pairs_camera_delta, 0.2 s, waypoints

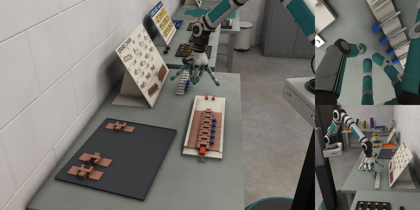R 182 -119 1515, -7 90 44, 16 -43 89, 18, tips 0 -16 146, 108 -35 133, 10 14 146, -10 14 146, -110 -36 132. Base. Camera 703, -2 -87 -50

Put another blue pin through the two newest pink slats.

position x=-6 y=-21 z=+43 rotation rx=-0.9 ry=+11.6 rz=+6.9 grip=-2 thumb thumb_x=+0 thumb_y=+1 thumb_z=-1 index index_x=+1 index_y=-1 index_z=-1 middle middle_x=-1 middle_y=-1 middle_z=-1 ring ring_x=+0 ring_y=+0 ring_z=+0 little little_x=+1 little_y=+0 little_z=+0 | base forward=+0 left=+0 turn_left=+0.0
